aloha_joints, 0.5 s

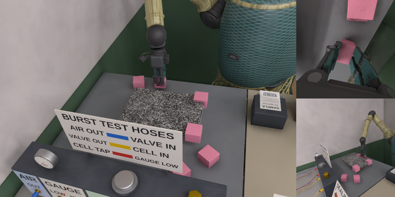R joints 156 25 19 134 -49 -41 105, 523 -189 60, 0 0 -100, -81 -59 0, 34. Torso joints 489. Base. Camera 1156 547 806, -44 -60 -67, -75 66 -9
[2.728, 0.431, 0.337, 2.336, -0.859, -0.713, 1.833, 0.30, 0.489, 0.000, 0.000, 0.000]

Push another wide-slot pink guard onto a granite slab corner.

[2.756, 0.529, 0.332, 2.148, -0.790, -0.918, 1.678, 0.29, 0.490, 0.000, 0.000, 0.000]
